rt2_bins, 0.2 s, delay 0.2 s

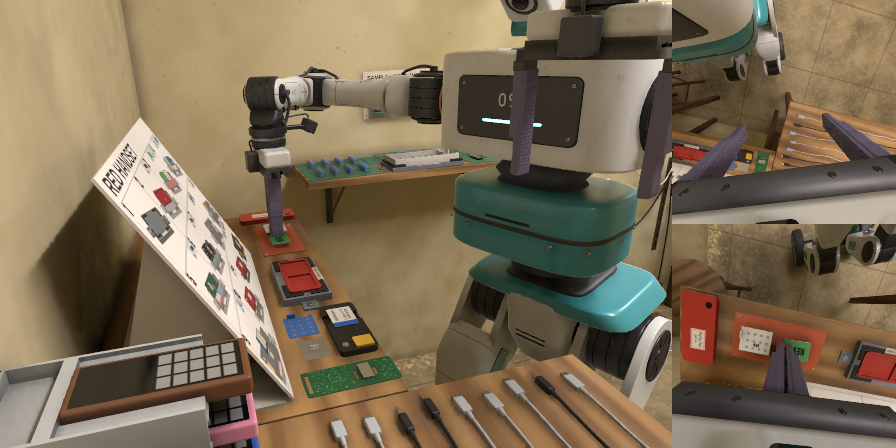R 358 -364 26, 0 0 -100, 33 95 0, 2. L 293 179 219, 0 0 -100, 0 100 0, 128. Base. Camera 819 423 358, -58 -74 -34, -78 62 -4

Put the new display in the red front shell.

0 128 128 130 128 128 128 255 128 128 128 128 128 128 0 128 128 128
